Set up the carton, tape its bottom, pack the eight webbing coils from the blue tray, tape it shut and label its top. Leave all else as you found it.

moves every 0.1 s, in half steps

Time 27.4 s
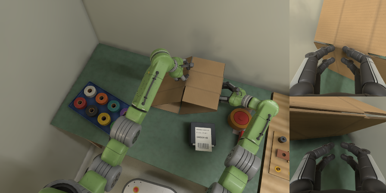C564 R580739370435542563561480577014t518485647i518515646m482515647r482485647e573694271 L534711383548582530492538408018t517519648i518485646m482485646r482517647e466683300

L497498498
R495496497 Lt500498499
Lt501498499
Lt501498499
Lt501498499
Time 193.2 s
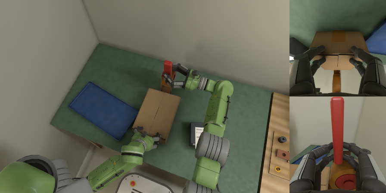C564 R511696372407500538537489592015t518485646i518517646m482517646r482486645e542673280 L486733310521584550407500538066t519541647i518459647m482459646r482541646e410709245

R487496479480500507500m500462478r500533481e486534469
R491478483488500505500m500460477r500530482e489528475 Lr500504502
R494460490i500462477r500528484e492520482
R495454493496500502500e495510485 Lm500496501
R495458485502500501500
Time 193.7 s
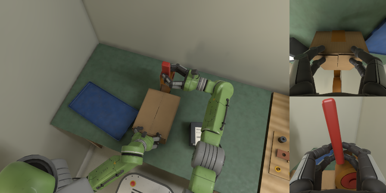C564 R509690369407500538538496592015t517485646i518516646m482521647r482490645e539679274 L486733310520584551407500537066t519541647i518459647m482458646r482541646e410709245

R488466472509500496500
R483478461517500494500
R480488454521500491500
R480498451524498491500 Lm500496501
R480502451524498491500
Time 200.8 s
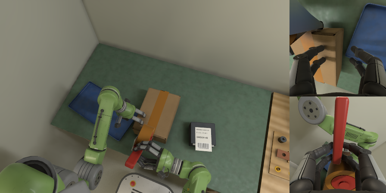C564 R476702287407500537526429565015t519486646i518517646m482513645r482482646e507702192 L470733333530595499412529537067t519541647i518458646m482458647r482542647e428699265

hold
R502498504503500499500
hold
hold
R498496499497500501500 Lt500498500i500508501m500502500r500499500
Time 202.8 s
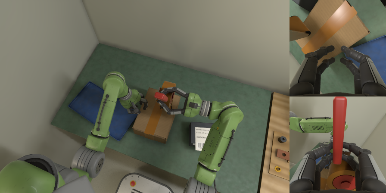C564 R506677333405508531525455586015t519486646i518517646m482514645r482483646e530694245 L477723343531595499418526449015t519515646i518484647m482485647r482515647e432687274

R617542533530488464500t500527485i499462478m499466479r499537478 L517490519482442499500
R616546527529488461500i499462478m499466479r499537478 L517490519480440498500
R613550521527488460500i499462478m499466480r499537479 L515492518481440496500
R610554513526490459500i499462478m499466480r499538479 L513492517483440497500
R607562502525490457500i499462478m499466479r499538479 L513490517482440499500
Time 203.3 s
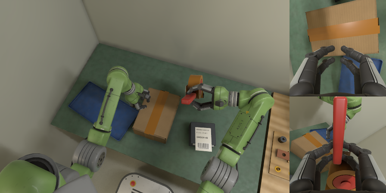C564 R536691339409533525497433574015t520486646i518517646m482514645r482483646e547683260 L482721349533594500457514411015t519515646i518485647m482485647r482515647e434681278

R603566493521490455500i499462478m499466479r499538479 L513490517480442498500
R600570483518490453500i499462478m499466479r499538478 L513492517483444497500
R597574475515490453500i499462478m499466479r499538478 L512492516485448498500
R591576467513488452500i499462478m499466479r499538478 L507494511489460498500
R587576460510486450500i499462478m499466479r499537479e515470490 L503496506494474499500e510544522
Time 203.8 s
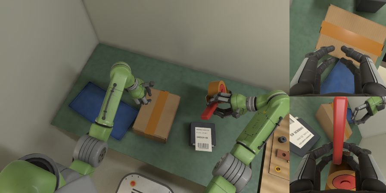C564 R562711334426563523462432563015t520486646i518517646m482514645r482483646e557680262 L485719353534594501500501400015t519515646i518485647m482485647r482515647e436677282

R586576455507486448500i499462478m499466479r499538478e508472486 L502498501
R584576449504484445500i499462478m499466479r499538479 L498498499498498499500
R584574447501482443500i499462478m499466479r498537479e497534485
R583568444497480441500i498462478m498466479r498537479 L497498498500500500500
R583562444493478440500i498462478m498465479r498537479
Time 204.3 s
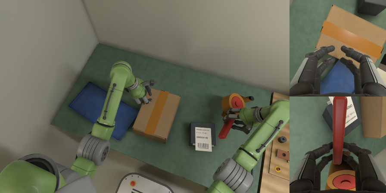C564 R586731321460591513426459554015t520486646i518517646m482514645r482483646e558681258 L486719354534594501503500400015t519515646i518485647m482485647r482515647e437683284

R580558445491476439500i498462478m498465479r498537479
R574554448491474444500i498462478m498465478r498537479
R563554455489474450500i498462478m498465478r498537479
R544554468493480464500i498462478m498464478r498537479
R525556480497488477500i498462478m498464478r498536479
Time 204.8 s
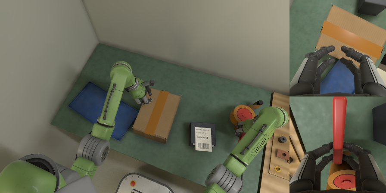C564 R604746311497600501408497539015t519486646i518517646m482515646r482484646e553695255 L486719354534594501503500400015t519515646i518485647m482485647r482515647e437683284

R509550489500494488500i498462478m498464477r498536479
R501538494i498462478m498464477r498536479
R498524496i498462478m498464477r498536480
R497512498i498462478m498464477r498536480
Ri498462478m498464477r498536480
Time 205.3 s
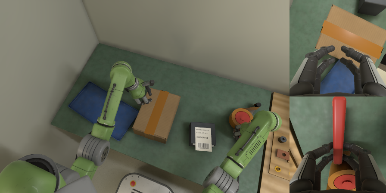C564 R605753310500600501407500538015t519486646i518517646m482515646r482484646e552699253 L486719353534594501503500400015t519515646i518485647m482485647r482515647e437683284

R497500498500500500500i498462478m498464477r498536480
Ri498462478m498464477r498536480
Ri498462478m498464477r498535480 L499500497
R499502497t500521489i498470485m498471484r498528486
R499500497t500507497i499489496m499489496r499510496
R498498496t500499500i500500501m500500501r500499500
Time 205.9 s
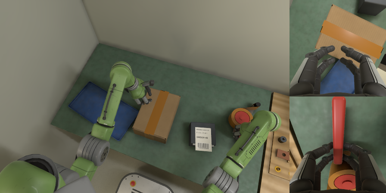C564 R605753310500600501407500538016t519485646i518517646m482516646r482484646e552699254 L485719353534594501503500400015t519515646i518485647m482485647r482515647e437683284

R498496496t500499500i500501500m500501500r500499500
R499492497t500499500i500502500m500501500r500499500
R499484497t500499499i500502499m500502499r500499499
R498470499t500494500i500505500m500505500r500495500
R494450499501502503500t499489500i500509500m500510500r500490500
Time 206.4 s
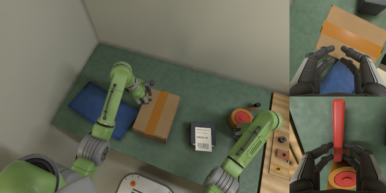C564 R605750310500600501407500538023t519482646i518521646m482519646r482480646e552699254 L486719353534594501503500400015t519515646i518485647m482485647r482515647e437683284

R488436500504504505500i500508500r500492500
R477438503514512512500i500505500m500506500r500494500
R465450510522522522500
R452462512530528531500
R445470512537532535500
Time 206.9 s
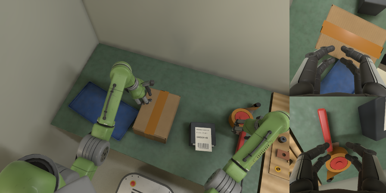C564 R598737312487598517415481549040t518472646i518528646m482528647r482472646e552695250 L486719353534594501503500400015t519515646i518485647m482485647r482515647e437683284

R441476515539536536500
R438476515540536539500
R438476515540536539500
R438476515541534537500
R438478515541534537500
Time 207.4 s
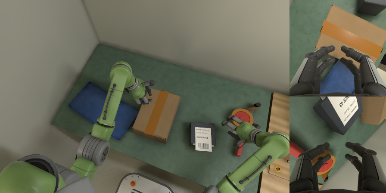C564 R582730318470578556446438557040t518472646i518528646m482528647r482472646e542703236 L486719353534594501503500400015t519515646i518485647m482485647r482515647e437683284

R437478517541534537500
R440480516539534536500
R445482515537532533500
R458486508527524525500
R474490506518516517500
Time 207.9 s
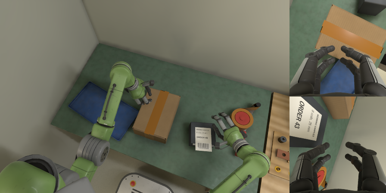C564 R568725322471549582480413545040t518472646i518528646m482528647r482472646e526711223 L486719353534594501503500400015t519515646i518485647m482485647r482515647e437683284

R486494504
hold
R498500499502500501500
R499500497
hold
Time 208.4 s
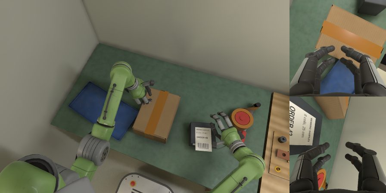C564 R566724323473542587488409540040t518472646i518528646m482528647r482472646e524712222 L486719353534594501503500400015t519515646i518485647m482485647r482515647e437683284

hold
hold
hold
R497498498
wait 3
B499503496
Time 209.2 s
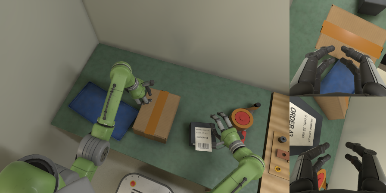C564 R566723323473542587488409540040t518472646i518528646m482528647r482472646e524712222 L486719353534594501503500400015t519515646i518485647m482485647r482515647e437683284

B495512485
B489525469
B484538453
B481548441
B479555433
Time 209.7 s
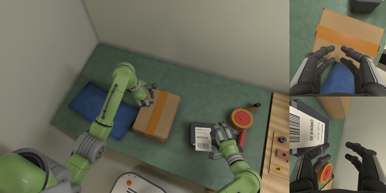C564 R565724312482542589492409541040t518472646i518528646m482528647r482472646e508712214 L488719350534594497492500400015t519515646i518485647m482485647r482515647e430683287

B478558429
B478557430
B480552436
B483543446
B487533459
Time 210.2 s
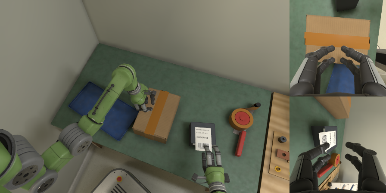C564 R552723286506542590502409542040t518472646i518528646m482528647r482472646e477712206 L487719343532594488467500406015t519515646i518485647m482485647r482515647e418683295

B492520474
hold
hold
hold
hold
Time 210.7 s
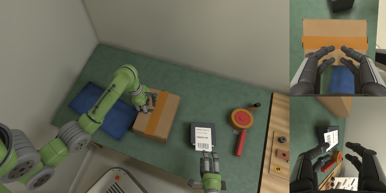C564 R551724281510542590505409542040t518472646i518528646m482528647r482472646e471712205 L489719341531594487462500407015t519515646i518485647m482485647r482515647e417683297

hold
hold
hold
hold
hold
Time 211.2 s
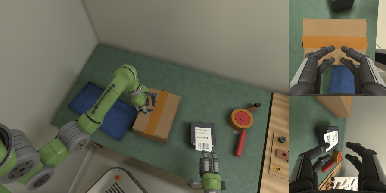C564 R550723281510542590505409542040t518472646i518528646m482528647r482472646e471712205 L488719341532594487462500407015t519515646i518485647m482485647r482515647e416683297

hold
R500520500i500499500m500499500
R498540503t500504500i500495500m500495500r500504500
R498560515
R501566526t500504500i500495500m500495500
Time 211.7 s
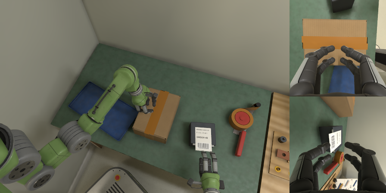C564 R550729282510542590505409542036t518474646i518526646m482526647r482473646e471713205 L489719341532594487462500407015t519515646i518485647m482485647r482515647e416683297

R503552534t500501500i500499500m500499500r500501500
R502530536t500505499i500492498m500491498r500508498
R503516532t500501500i500499500m500499500r500501500
R500510528t500503500i500495499m500495499r500504500
R500506521t500509498i500487496m500488496r500512497
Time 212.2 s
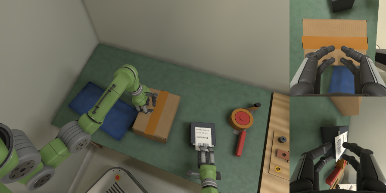C564 R552740291510542590505409542026t518478646i518520646m482519646r482478646e473714207 L489719341532594487462500407015t519515646i518485647m482485647r482515647e416683297

R499504513t500500501i500502501m500503501r500500501
hold
Rr500493502
Rm500504501
hold
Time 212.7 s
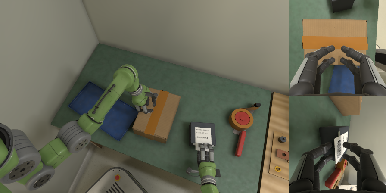C564 R552741293510542590505409542027t518478647i518522647m482522647r482478646e474714208 L489719341532594487462500407015t519515646i518485647m482485647r482515647e416683297

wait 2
Rt500506500i500495500m500495500r500505500
hold
Rt500506500i500495500m500495500
Rt500506500i500495500m500495500r500505500
Rt500506500i500495500m500495500r500505500
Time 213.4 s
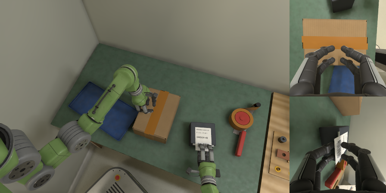C564 R552741293510542590505409542013t518487647i518516647m482516647r482484646e474714208 L489719341532594487462500407015t519515646i518485647m482485647r482515647e416683297

Rt500506500i500495500m500495500
Rt500506500i500495500m500494500r500505500
Rt500506500i500495500m500495500r500505500
Ri500495500m500494500r500505500
Ri500494500m500494500r500505500
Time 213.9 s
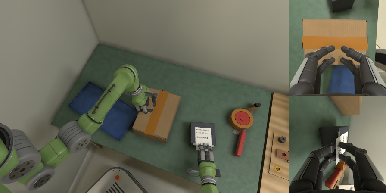C564 R552741293510542590505409542000t518494647i518509647m482509647r482491647e474714208 L489719341532594487462500407015t519515646i518485647m482485647r482515647e416683297

R498496499i500499499m500499499r500505500
R498490499t500504498i500497498m500497498r500502499
R498474499t500507497i500492496m500492496r500506497
R498452499t500510495i500487494m500486494r500509495
R495432501500502500500t500510495i500485494m500486494r500512494
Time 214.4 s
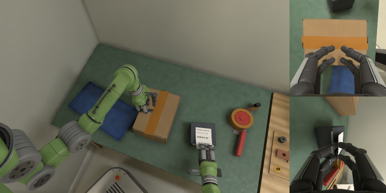C564 R552734293510542590505409542000t518496647i518508646m482506646r482493646e474713208 L489719341532594487462500407015t519515646i518485647m482485647r482515647e416683297

R487420506
R465426517502506501500m500488495
R436440535501510503500m500489495
R409454549501514503500
R394460559501516503500
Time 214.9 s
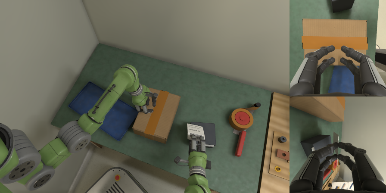C564 R537718302517543589510410541000t518496646i518507647m482505646r482494646e466711205 L489719341532594487462500407015t519515646i518485647m482485647r482515647e416683297

R386468562502516501500
R385474563502516501500
R387484560501516498500
R391492557499516497500
R408498548499512497500
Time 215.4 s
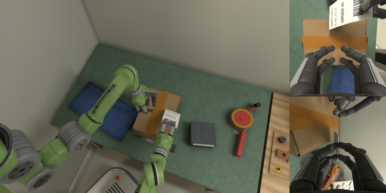C564 R511713317530543585515410540000t518496646i518507647m482505646r482494646e459710198 L489719341532594487462500407015t519515646i518485647m482485647r482515647e416683297

R434498534501508498500
R464500519501504498500
R484502507
R496500500
hold
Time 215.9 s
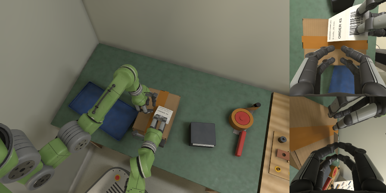C564 R502713322534542584516409539000t518496646i518507647m482505646r482494646e460710198 L489719341532594487462500407015t519515646i518485647m482485647r482515647e416683297

hold
hold
hold
R501500498
hold
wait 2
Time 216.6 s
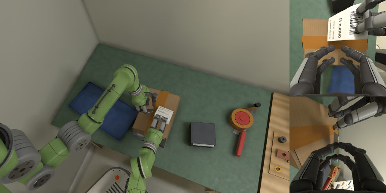C564 R502714322534542584516409539000t518496646i518507647m482505646r482494646e460710198 L489719341532594487462500407015t519515646i518485647m482485647r482515647e416683297

R499508497 L518496492
R499520497500498500500 L540496486
R500530493497498501500 L559500481
R497536489496498502500 L566506478
R490536490495498504500i500486493r500511495 L563512474499498497500
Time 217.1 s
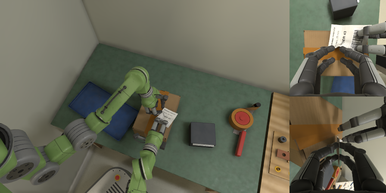C564 R502721320533544584516410541000t518496646i518507647m482506646r482495645e459710196 L501720338531594487462500407012t518512645i518485647m482485647r482515647e423682299

R491532488494498503500m500490496r500509496 L545524478t501504502
R492528486492498502500 L527528485
R493522489492498502500m500489495 L514528492
R497514494494500503500 L505528496
Rr500511495 L501526498
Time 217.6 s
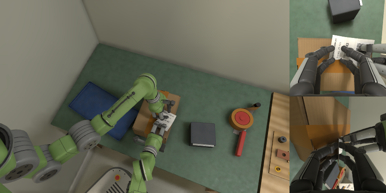C564 R501727318531550581518413547000t518496646i518507647m482506646r482494645e459710195 L507728335532594487463500407015t519515647i518485647m482485647r482515647e426684298

R498500499 L498522499
L498514499
L497514498
Lm500498501
hold
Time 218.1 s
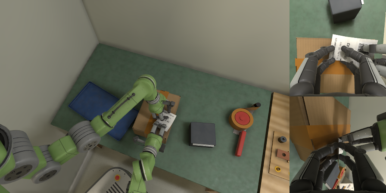C564 R501727318531550581518413547000t518496646i518507647m482506646r482494645e459710195 L507729335532594488463501407015t519515647i518485647m482486646r482515646e426685298

hold
hold
hold
Lm500497502
R499498502
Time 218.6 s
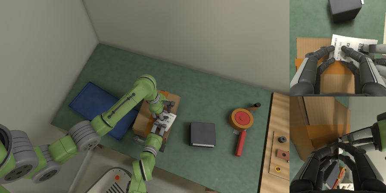C564 R501727318531550581518413547000t518496646i518507647m482506646r482494645e459710195 L507729335532594488463501407015t519515647i518485647m482486646r482515646e426685298

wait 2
Lm500496502
hold
Rt500504498i500493497m500495498r500506497
R500496500t500501500i500499500m500499500r500501500
R500494500t500499500i500501500m500501500r500499500 Lm500495502
